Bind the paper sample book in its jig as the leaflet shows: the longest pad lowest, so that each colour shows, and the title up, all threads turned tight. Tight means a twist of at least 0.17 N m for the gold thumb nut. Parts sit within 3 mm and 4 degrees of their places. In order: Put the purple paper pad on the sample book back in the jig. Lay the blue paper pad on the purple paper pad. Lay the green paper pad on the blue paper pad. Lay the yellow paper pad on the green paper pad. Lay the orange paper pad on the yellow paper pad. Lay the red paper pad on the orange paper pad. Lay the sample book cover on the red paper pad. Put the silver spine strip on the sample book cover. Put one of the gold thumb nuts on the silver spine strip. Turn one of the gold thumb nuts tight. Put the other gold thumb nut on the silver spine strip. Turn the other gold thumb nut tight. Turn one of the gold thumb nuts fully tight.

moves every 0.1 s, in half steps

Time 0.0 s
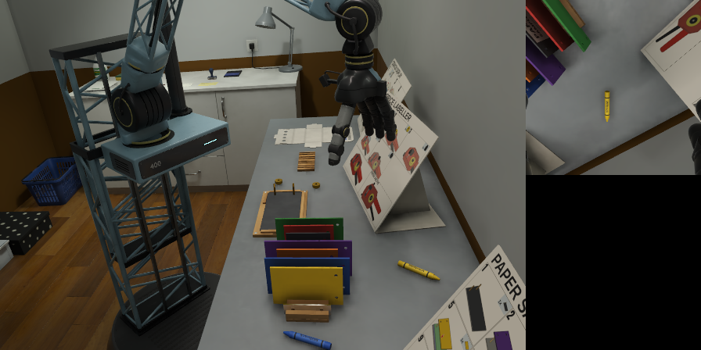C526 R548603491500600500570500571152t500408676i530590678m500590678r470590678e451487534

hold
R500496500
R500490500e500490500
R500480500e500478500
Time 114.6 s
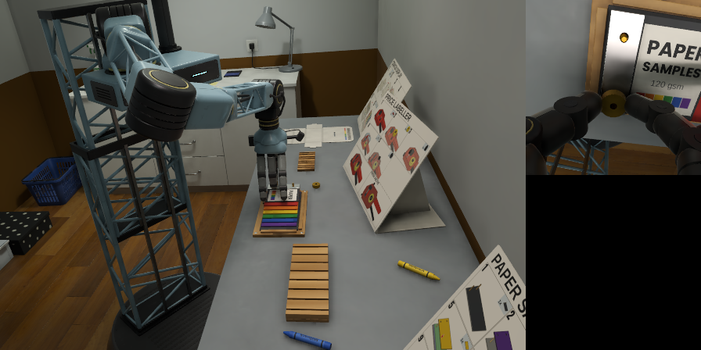C526 R495658560500600500491500400019t500478675i530597676m500520678r470594676e445561460

R499502504500524500500
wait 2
Rt500504499m500490497
Rt500501500m500498500
Rt500499500m500501500
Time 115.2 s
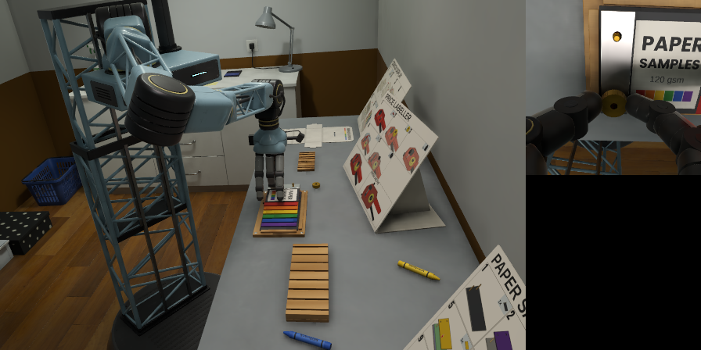C526 R495658560500600500486500401020t500478675i530597676m500521678r470594676e444563460

hold
Rt500498500
Rt500498500m500500499
Rt500498500i500504498m500501499r500504498
hold
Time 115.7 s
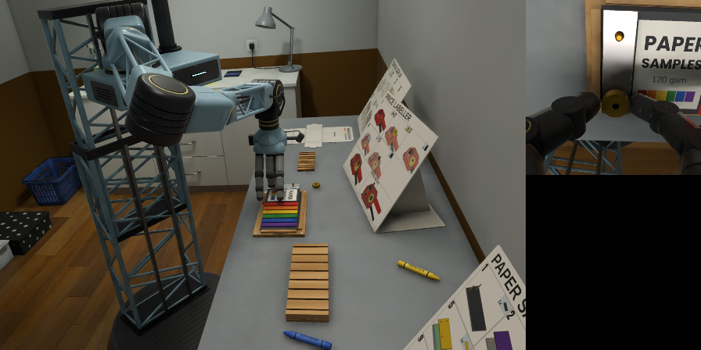C526 R495658561500600500486500401026t500475675i530598675m500524678r470596675e445563460

R499498502m500501500
R500494500
R500486500
R500478500
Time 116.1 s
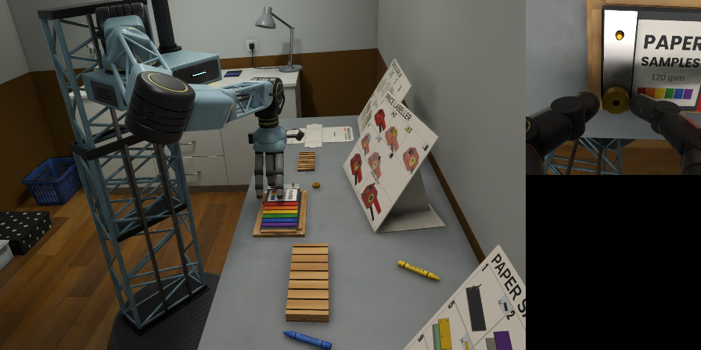C526 R495656561500600500486500401027t500475675i530600674m500525678r470598674e445562460

R498478499500486500500i500502499r500502499
R498488499500452500500t500499500i500513492r500512494e513462498
R500498500500424500500i500516490r500520488e526450504
R500500500500414500500i500515490r500518488e527446505
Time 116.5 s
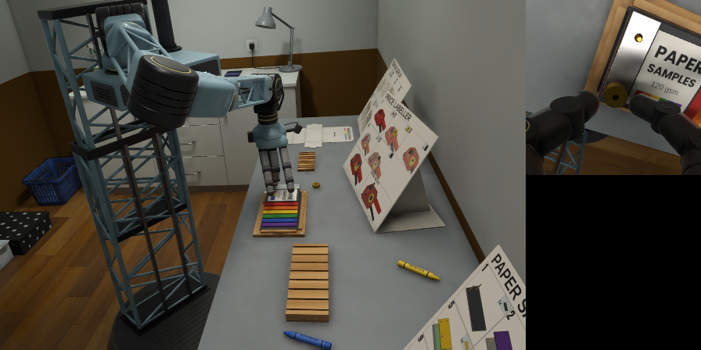C526 R495654561500600500527500404027t500474675i530613666m500525678r470612666e448555460

R500498500502414501500t500499501i500512491r500512491
R498498499502414501500i500509493r500508494e528444511
R500500500500414500500
R500500500500414500500i500503497r500504498e526452512
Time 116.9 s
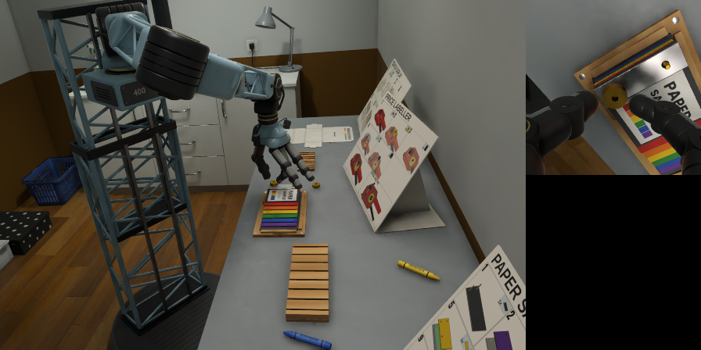C526 R495654561500600500580499440028t500473676i530622659m500525678r470623658e454542461

R500500500502414501500i500503497r500502498
R500498497502414501500r500502499e522450514
R500498497500414500500i500504496
R500500500500416500500
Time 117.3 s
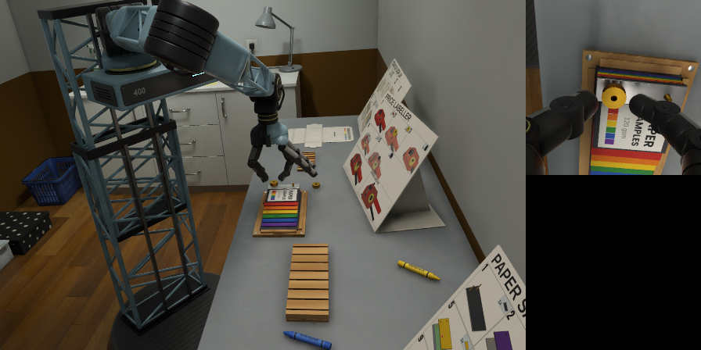C526 R495654560501600500600499502028t500473676i530622660m500525678r470625657e460531465

R500500500502416501500e524450518
R500498500502414501500i500503497
R500498497500414500500e524454524
R500498500500414500500
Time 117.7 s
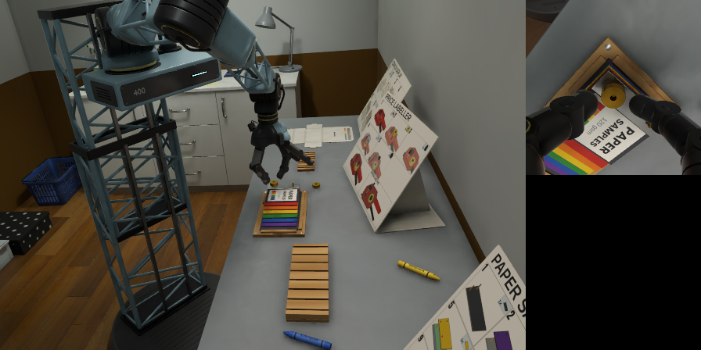C526 R495654561500600500578500562028t500473676i530621661m500525678r470625657e466520470

R500500500502414501500i500503497e525454527
R501500498502414501500
R498500499500414500500e525456529
R500498500500414500500i500503497
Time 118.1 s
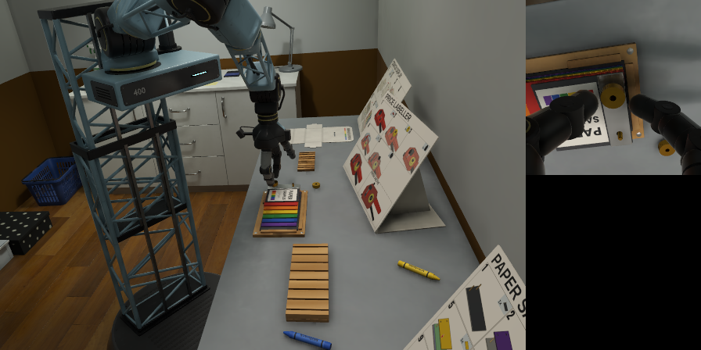C526 R495654561500600500524500597028t500473676i530620661m500525678r470625657e472509476

R500498500500414500500e525458535
R501498498500414500500i500503497
R500500500502414501500i500503497e524460537
R500500500499414502500i500506494
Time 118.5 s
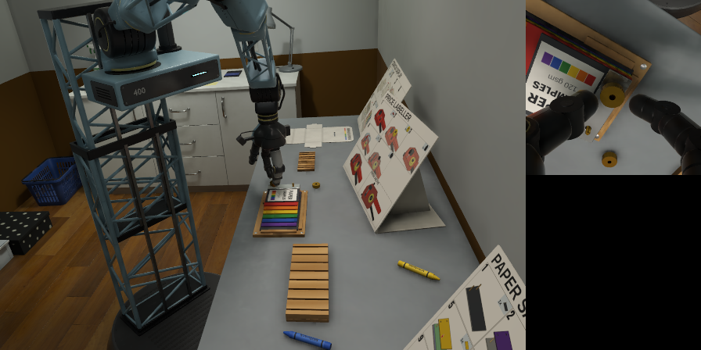C526 R495654561500600500459500591028t500473676i530617663m500525678r470625657e477500484

R501498498500412500500e526460544
R500498500500410500500
R498498499500410500500e525460548
R500500500502410501500
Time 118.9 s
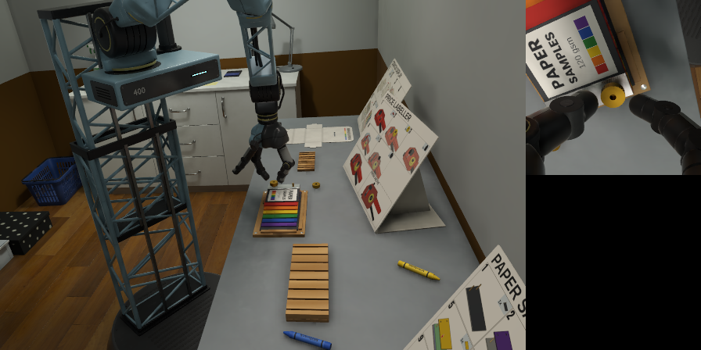C526 R495654561501600500410500544028t500473676i530619662m500525678r470625657e483491494

R500500500502410501500e525460553
R501498498500408500500
R500498500500406500500e527462563
R500498500499404502500
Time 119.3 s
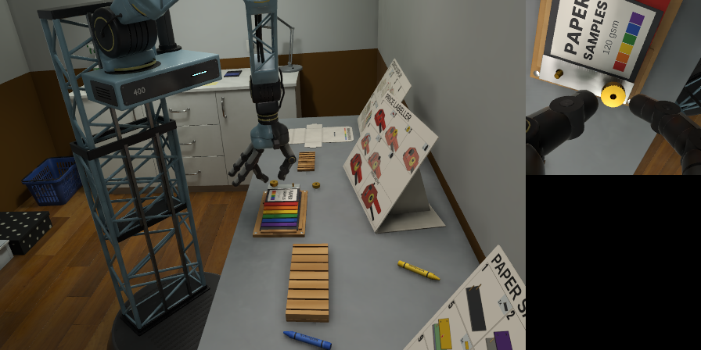C526 R495654561500600500403500475028t500473676i530619662m500525678r470625657e489482506

R501498498499402502500e527464573
R500498500500400500500
R500500500500398500500
R500500500500394500500
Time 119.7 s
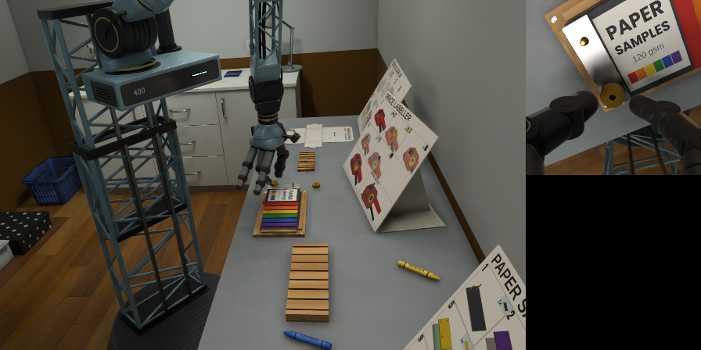C526 R495654560501600500448500414028t500473676i530619662m500525678r470625657e494475522

R502498501499414502500
R500498500499456502500
hold
hold
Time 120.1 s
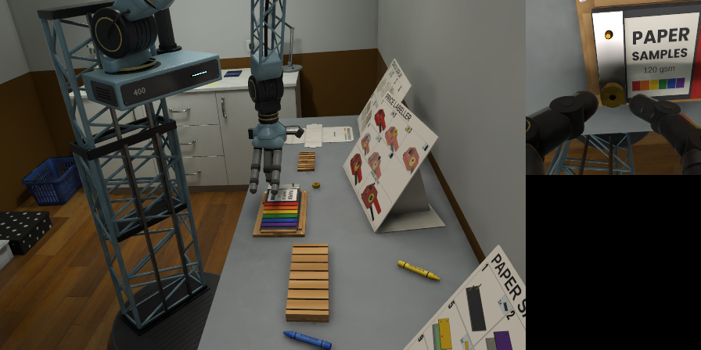C526 R495654560500600500476500403028t500473676i530619662m500525678r470625657e497472532

hold
R497500503t500504500m500497500
R496502502t500506500m500495500
Rm500495500
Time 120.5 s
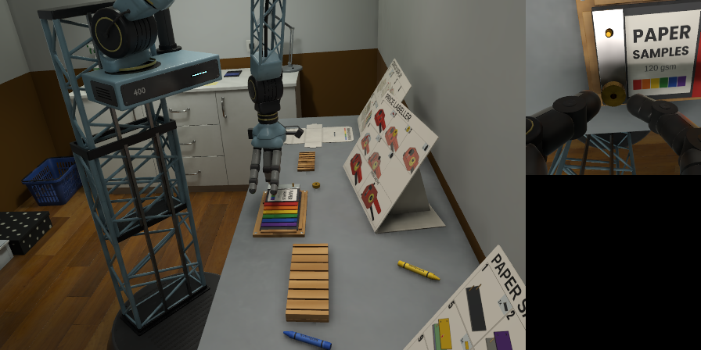C526 R495654561500600500476500403022t500477676i530619662m500522678r470625657e497473532

R500504500t500506500m500495500
R500510500m500495500
R500518500500508500500t500503499m500497499
R500514500500544500500t500506498i500504497m500492497r500497503
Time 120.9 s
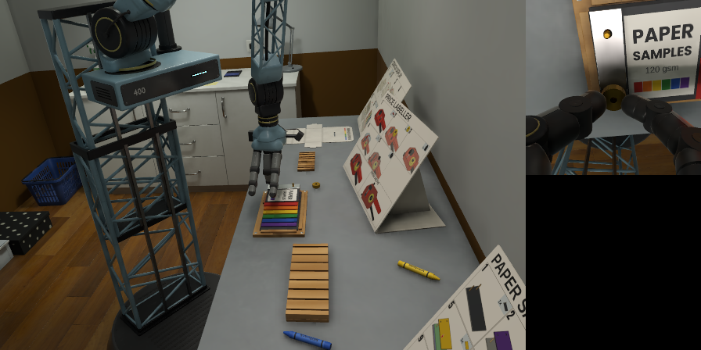C526 R495656561500600500470500405013t500481676i530619662m500518677r470625657e498475530

R500506500500584500500t500503499i500506495m500497499r500499500
R498506499501604498500t500505498i500503497m500493498r500498502
R498506499501608498500i500498501r500496503
R498506499500606500500i500496504r500492506e468550403
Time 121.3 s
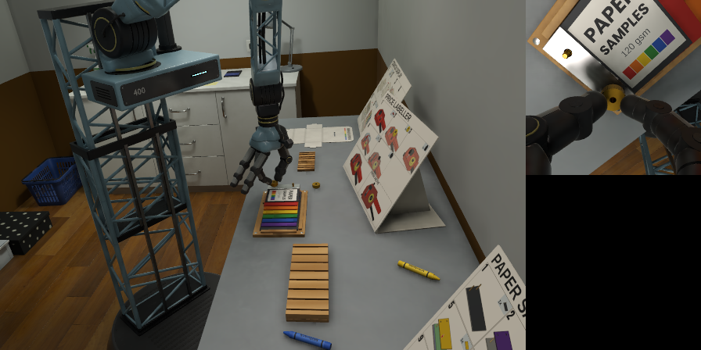C526 R495656561500600500412500452011t500482675i530621660m500516677r470621660e493481514

R500506500500600500500i500492506m500494499r500494505
R498506499500598500500t500505499i500492506r500493505
R498508499500596500500e468554427
R498508499498594499500i500496503r500495503e466556426
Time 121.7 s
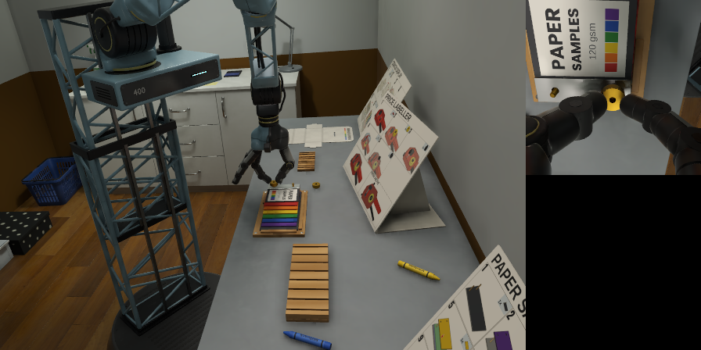C526 R495656561500600500403500523011t500482675i530613666m500516677r470613666e486490498

R498508499500594497500
R498508499501594498500
R498508499500592500500
R498508499500590500500e471556451
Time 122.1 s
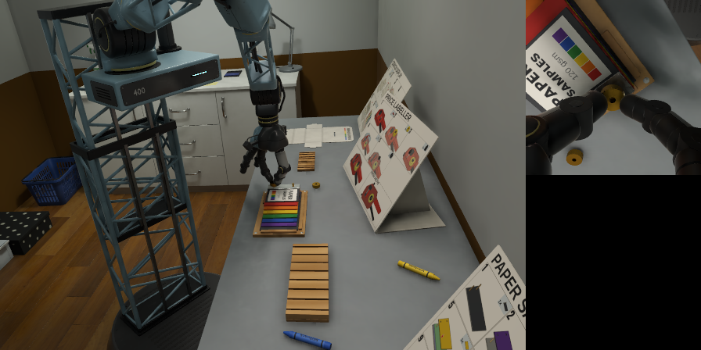C526 R495656561500600500439500580011t500482676i530611667m500516677r470611667e479500486

R497508500500590500500e468558448
R497508500500590500500e471560457
R497508500500590500500e470558458
R497508500500590500500e469558460
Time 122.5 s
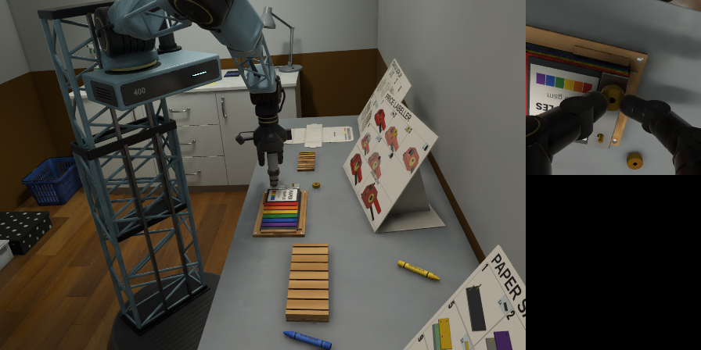C526 R495656561500600500503500600010t500482676i530611668m500516677r470611667e473511476

R496508499500590500500e471560467
R497510500500590500500e471562467
R497510500500592500500e469562468
R497508500500592500500e468562470
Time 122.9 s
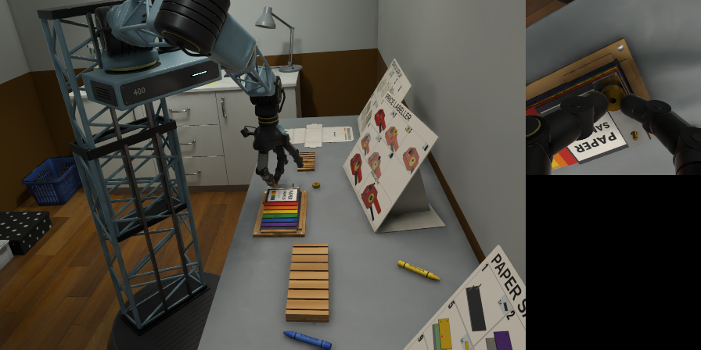C526 R495656560500600500565500576010t500483675i530611668m500516677r470611667e466522469

R496508502500590500500e470562474
R496510502500590500500i500499501m500493498r500499501e470564477
R496510502500590500500e470564479
R496508502500590500500e470564479
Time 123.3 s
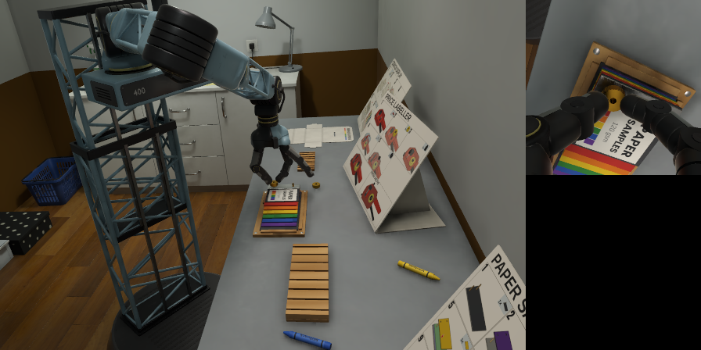C526 R495656560500600500598500518010t500484675i530611668m500517677r470610668e459534464

R497510503500590500500m500492498r500498501e471568485
R497510503500590500500t500505498m500491497r500497502e469570487
R497510503500590500500i500499501m500490497r500495503e469570489
R497508503500590500500t500506498i500498501m500488497r500494503e470570492
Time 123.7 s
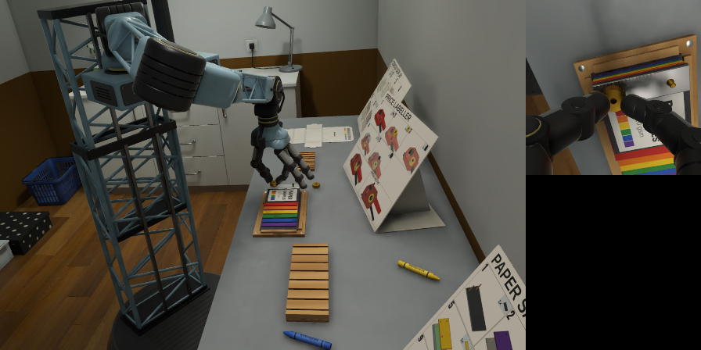C526 R495656560501600500588499453009t500485674i530610669m500517677r470606670e452547461

R499510502500590500500t500506498m500487496r500493504e468570494
R499510502500590500500t500506498i500498501m500486495r500494504e469570497
R496510502500590500500i500495503r500494503e467568498
R496510502500590500500i500493504r500494503e467568501
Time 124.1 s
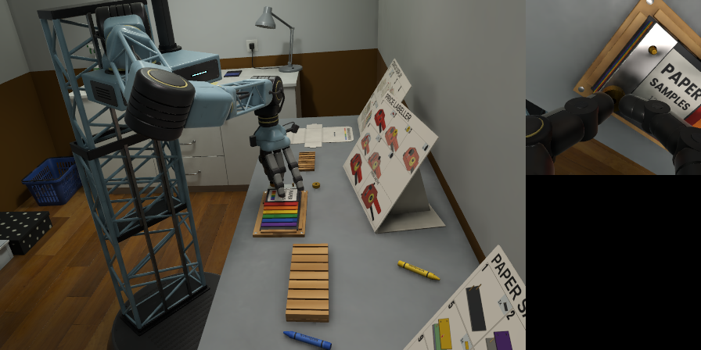C526 R495656560501600500539499408004t500488673i530606671m500515676r470599675e445561459

R497510503500590500500e468572504
R497508503502578501500e472564508
R496498505502544501500i500496502m500488496r500498501e483536504
R496492505500504500500
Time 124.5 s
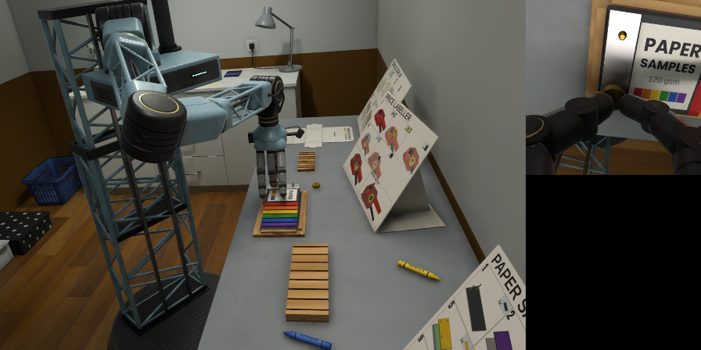C526 R495655560500600500496500400003t500488673i530600674m500515677r470595676e439572460

R496492505500458500500t500502499i500497501m500490496
R497494503502424501500t500500501i500497501m500492497e528444498
R500496503502410501500t500493503i500512493m500500501r500515492
R500500500500410500500i500527482r500530481e531436501
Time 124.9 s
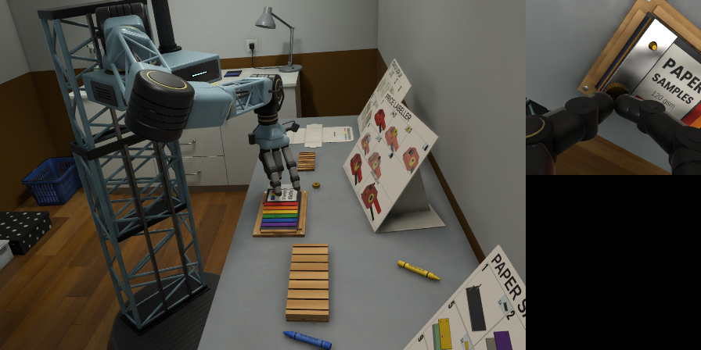C526 R495654561500600500549500413002t500487675i530604672m500512677r470603673e445561459

R500500497500410500500m500505502e527442502
R498500499502410501500r500513490
R500500500502412501500r500504496e529440506
R500500500502412501500t500499500r500504497
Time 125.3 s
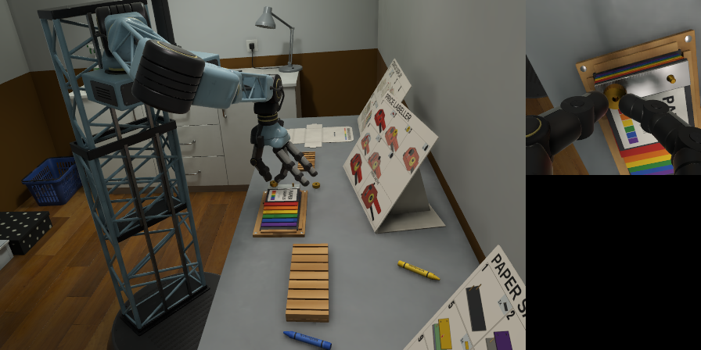C526 R495655561500600500593500463009t500483676i530624658m500515678r470620661e451548460

R500500500502412501500i500501499e528446511
R501500498502412501500
R500498500502412501500r500501499e525444511
R500498500500412500500
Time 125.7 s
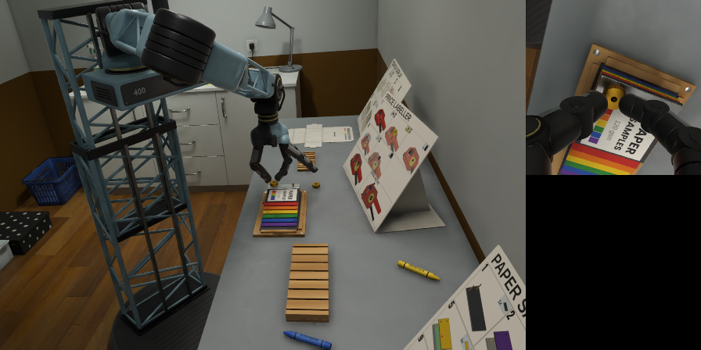C526 R495654561500600500596500529010t500483676i530625657m500515678r470625657e458535463

R498500499500412500500e527450518
R498502499502412501500
R500500500502412501500e524448518
R500498500500412500500
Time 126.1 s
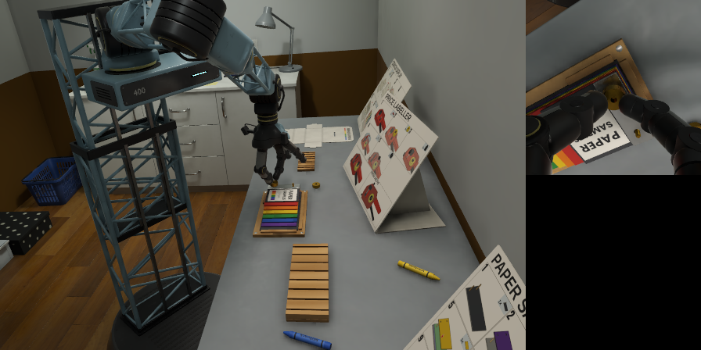C526 R495655561500600500556500583010t500483676i530625657m500515678r470624657e464524468

R500498500500412500500e526452525
R501500498502412501500
R500500500502412501500e526454528
R500498500500412500500
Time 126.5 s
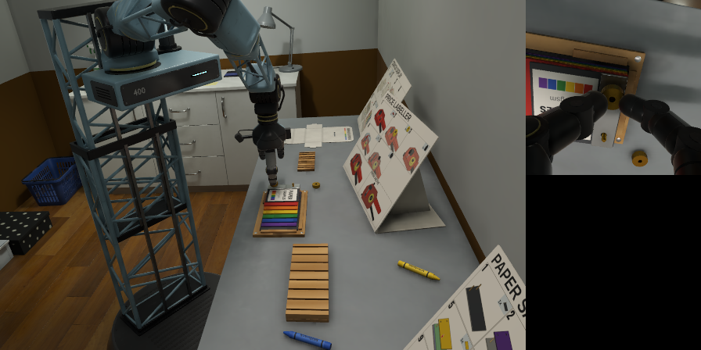C526 R495654561500600500492500600010t500483676i530625657m500515678r470624657e470513474

R500498500500412500500e525454532
R501500498500412500500
R500500497502412501500e525454538
R500498500502412501500e527456542
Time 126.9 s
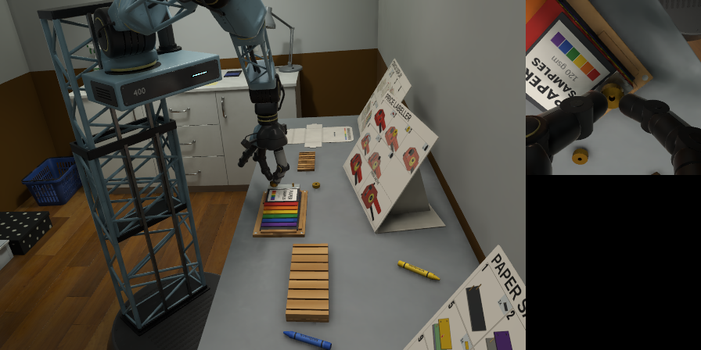C526 R495655560500600500431500573010t500483676i530625657m500515678r470624657e476503481

R500498500500412500500e526460541
R500500500500412500500
R500500500500412500500e528460548
R500498500500412500500e526460549
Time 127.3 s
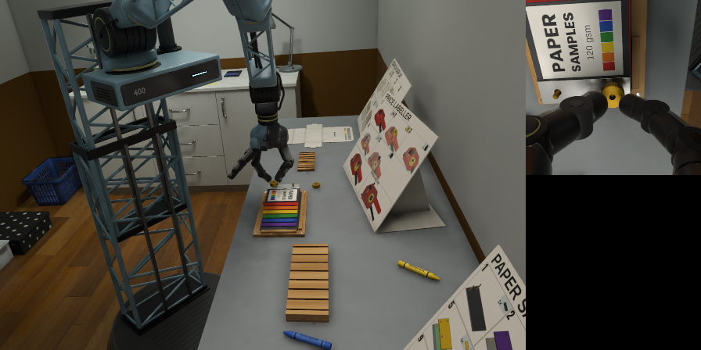C526 R495655561500600500401500514010t500483676i530625657m500515678r470624657e482494491

R500498500499410502500e528460553
R500498500499408502500
R500500500502408501500
R500500500502406501500e526462562
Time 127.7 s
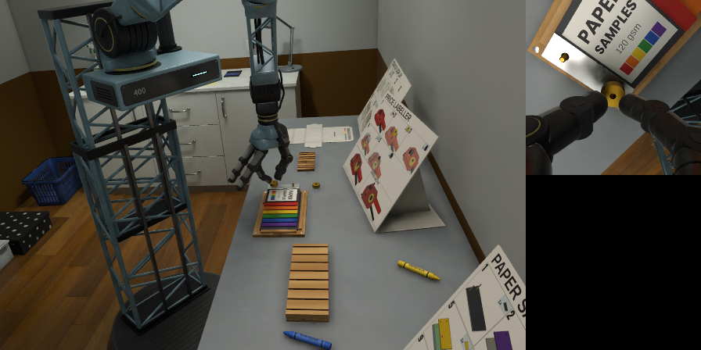C526 R495655561500600500416500446010t500483676i530625657m500515678r470624657e488485503

R501498498500404500500
R500498500500402500500
R499498502499404502500
R500498500499434502500e518478553
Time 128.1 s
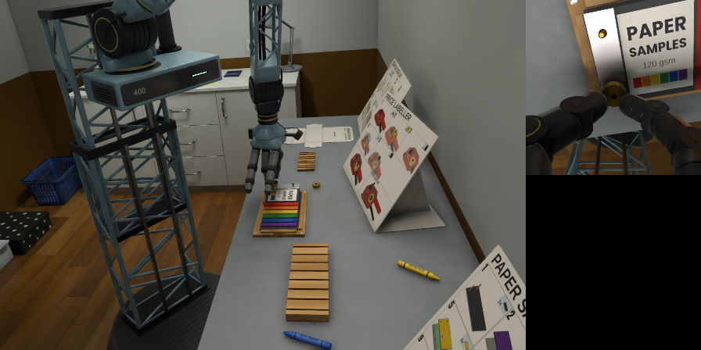C526 R495654561500600500472500404010t500483676i530625657m500515678r470624657e494477519

hold
R498500496500498500500
hold
hold
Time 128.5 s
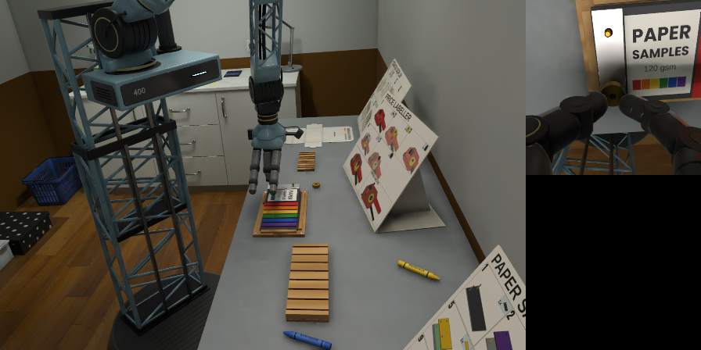C526 R495654561500600500476500403010t500483676i530625657m500515678r470624657e494476521

R500512503
R500520503500508500500
R502516501500544500500
R502512501500584500500
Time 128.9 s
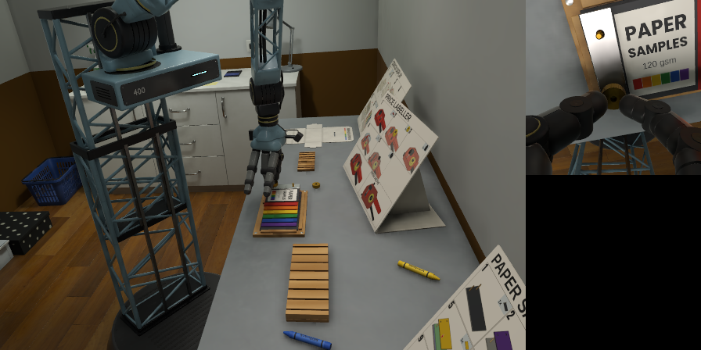C526 R495656561500600499455499411010t500482676i530625657m500515676r470624657e494480517

R502512501501600498500m500500502
R502510501501600498500
R502510501501598498500m500501503e467558416
R502512501501596498500e466562417
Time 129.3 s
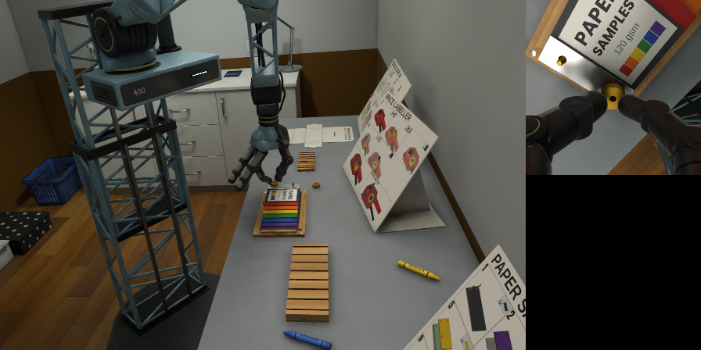C526 R495656561499600499406499465009t500482676i530625657m500514677r470624657e488488502

R500512500501594498500m500502503e468562424
R502512501501594498500e468562433
R502512501500594497500m500504504e470564440
R500512500500592497500t500501500e469560441
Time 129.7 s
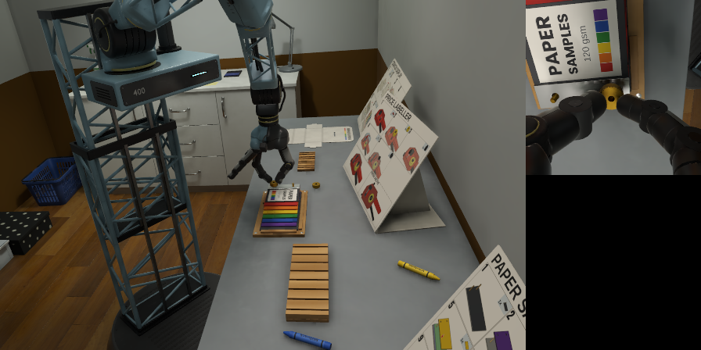C526 R495656561499600499406500534008t500481676i530625657m500513677r470624657e481498488

R500512500500590497500m500505504e471562448
R501512498500590497500m500506504e468564448
R501514498501590498500t500502500m500507504e468566454
R500514500500590500500m500508504e470564455
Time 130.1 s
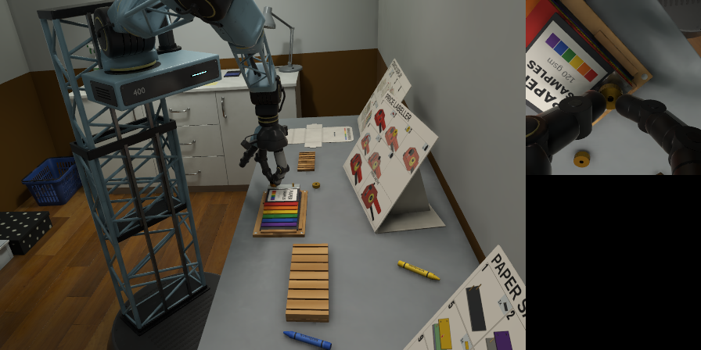C526 R495656561500600501448499585008t500481676i530625657m500512677r470624657e474508478

R500514500498592499500e472566460
R498514499498592499500t500503499m500509504e472564465
R498514499498586499500m500510504e475562471
R498514499500554500500m500511505e483544480
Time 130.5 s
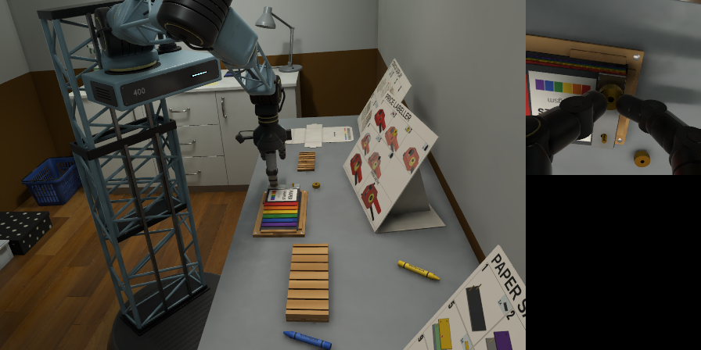C526 R495656561500600500509500600007t500482676i530625657m500513677r470624657e468519471

R498514499500520500500e495526493
Rm500511505
Rm500512505
R500500500500500500500
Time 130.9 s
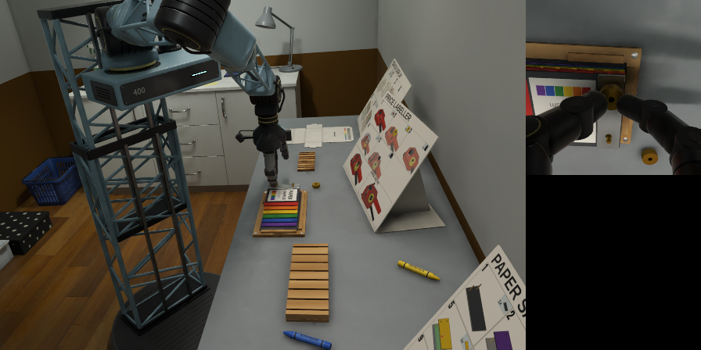C526 R495656561501600501512499599008t500483676i530625657m500514678r470624657e466521470

Rm500513506
Rt500501500m500504502
Rt500499500m500494497
Rm500491496
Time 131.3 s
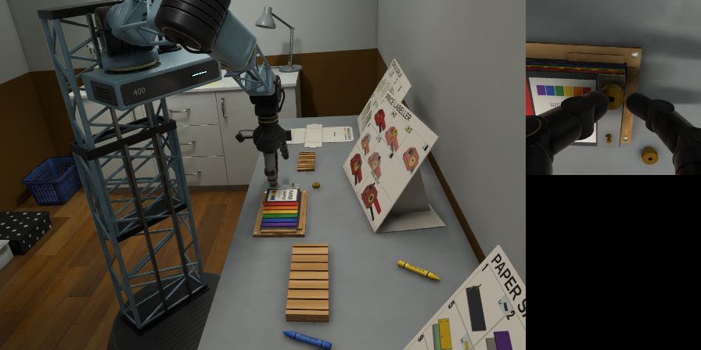C526 R495656561501600500512500599014t500483675i530625657m500520680r470624657e466521470

R500500500
R500496500
R500494500500490500500
R500496500500456500500e512474513
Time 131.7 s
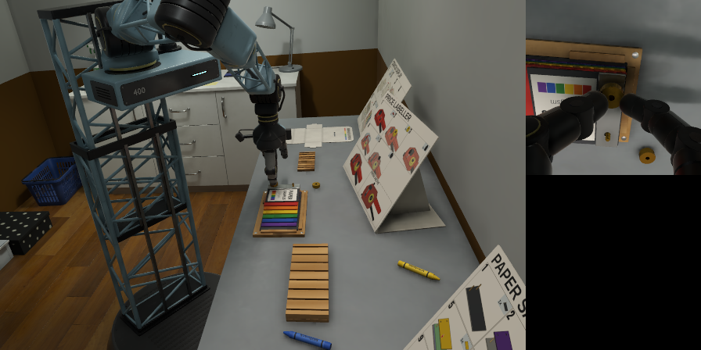C526 R495655561501600500505500600010t500483675i530625657m500516679r470624657e467519470

R500498500500426500500
R500500500500416500500e528452529
R500500500500414500500
R501500498500412500500e527454534
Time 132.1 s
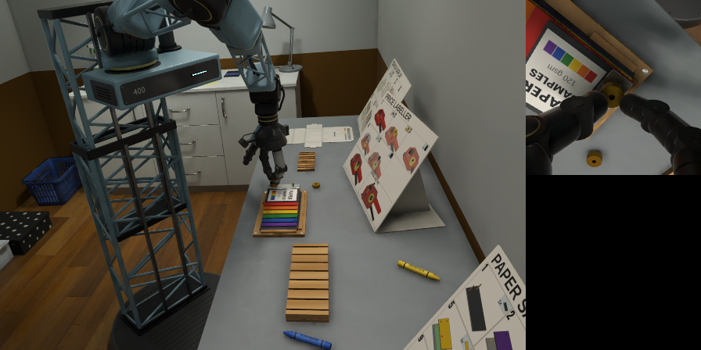C526 R495655561501600500444500583010t500483675i530625657m500516679r470624657e472510476

R503498500500412500500
R500498500500412500500e525456538
R500498500500410500500
R500500500500410500500e527456542
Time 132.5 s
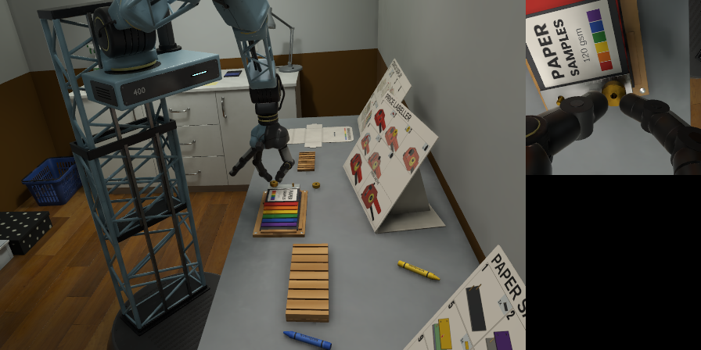C526 R495655561501600500404501529010t500483675i530625657m500516679r470624657e478499485

R500500500500410500500
R500500500500410500500e528458550
R500498500500410500500
R500498500500408500500e527458555
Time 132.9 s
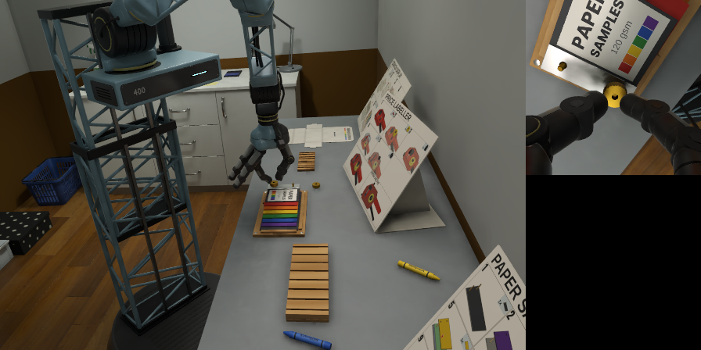C526 R495655561501600501408501461010t500483675i530625657m500516679r470624657e484490496

R500500500499406502500
R500500500499406502500e530462566
R502498501500404500500
R500498500500406500500m500499499
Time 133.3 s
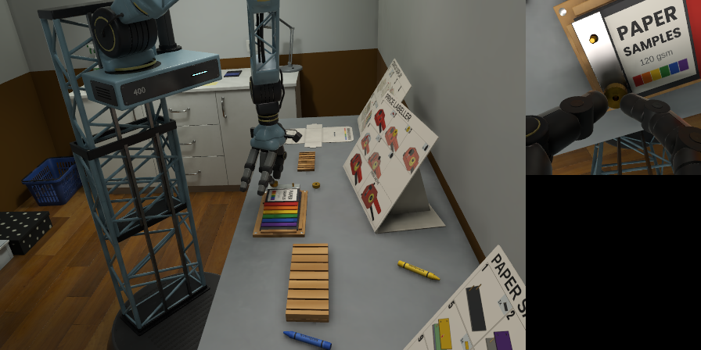C526 R495655561501600501457501410010t500483675i530625657m500516679r470624657e490482509

R500498500500436500500
R500500500499474502500
hold
R498500499500502500500
